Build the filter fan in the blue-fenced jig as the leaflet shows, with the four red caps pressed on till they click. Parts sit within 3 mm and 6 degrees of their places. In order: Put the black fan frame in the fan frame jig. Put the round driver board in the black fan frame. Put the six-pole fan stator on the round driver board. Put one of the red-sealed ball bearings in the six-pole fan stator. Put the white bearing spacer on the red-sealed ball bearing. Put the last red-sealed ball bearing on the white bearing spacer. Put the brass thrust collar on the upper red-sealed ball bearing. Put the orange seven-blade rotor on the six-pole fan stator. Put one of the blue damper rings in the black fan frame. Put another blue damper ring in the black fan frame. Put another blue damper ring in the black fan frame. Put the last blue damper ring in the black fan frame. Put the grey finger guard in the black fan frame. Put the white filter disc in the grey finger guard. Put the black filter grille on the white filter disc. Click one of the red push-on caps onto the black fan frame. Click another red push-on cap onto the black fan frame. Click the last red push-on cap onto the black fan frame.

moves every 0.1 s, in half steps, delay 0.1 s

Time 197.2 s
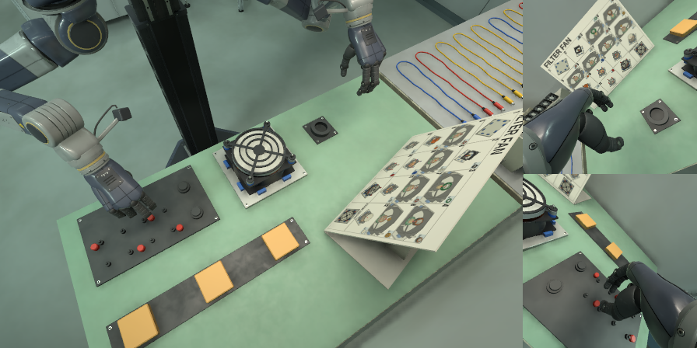C562 R430647308501600501571500429022t515528624i523565625m506565625r490540566l479539559e337610349 L561632390500600500448501586062t515492624i523415625m506415625r490460566l478461560e544635469

R492532496500498500500
R498518500
hold
hold
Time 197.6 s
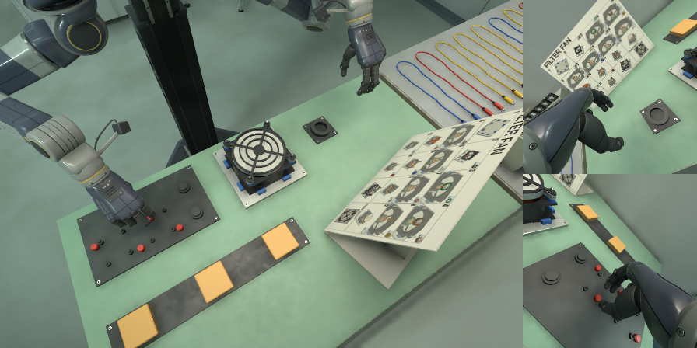C562 R428655305500600501572500431022t515528624i523565625m506565625r490540566l479539560e336613352 L561632390500600500448501586062t515492624i523415625m506415625r490460566l478461560e544635469

hold
hold
hold
R500498502
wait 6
R500518502498500500500
R500538504
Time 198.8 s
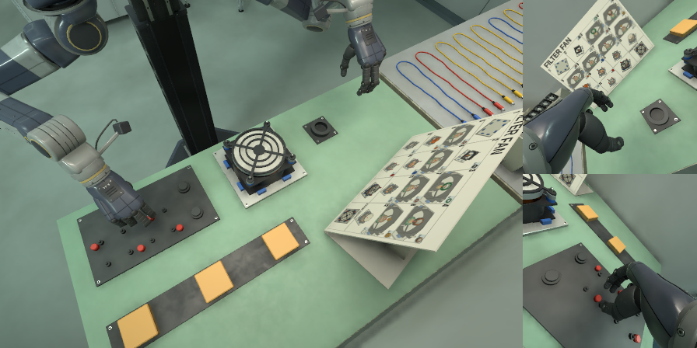C562 R428655305500600501572500431022t515528624i523565625m506565625r490540566l479539560e336613352 L561632390500600500448501586062t515492624i523415625m506415625r490460566l478461560e544635469

R498542502
R498534502
R498522502
R500510502t500504500i500497500m500496500
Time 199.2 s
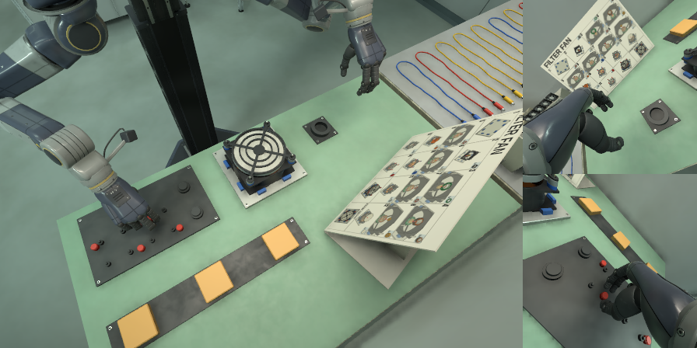C562 R428662305500600500572500431022t515528624i523565625m506565625r490540566l479539560e336618354 L561632390500600500448501586062t515492624i523415625m506415625r490460566l478461560e544635469

Rt500505500
R498500502t500505500i500496500m500495500
R498500502t500505500i500496500m500495500
Rt500504500m500495500
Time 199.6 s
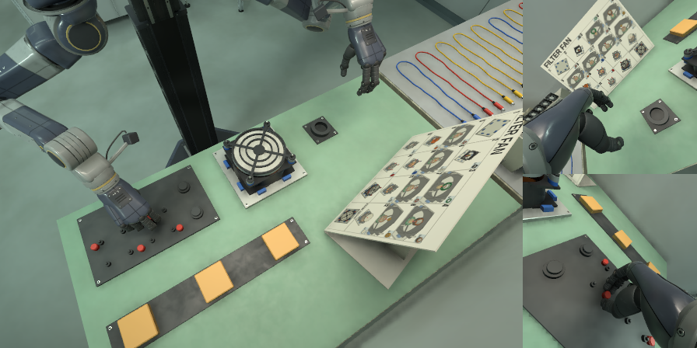C562 R428665305500600500572500431014t515533624i523562625m506561625r490540566l479539560e336619355 L561632390500600500448501586062t515492624i523415625m506415625r490460566l478461560e544635469

Ri500496500m500495500
Rt500503499i500499500m500499499
Rt500508497i500498499m500498498r500500499l500500498
Rt501513495i499496498m500496497r500500497l501500497
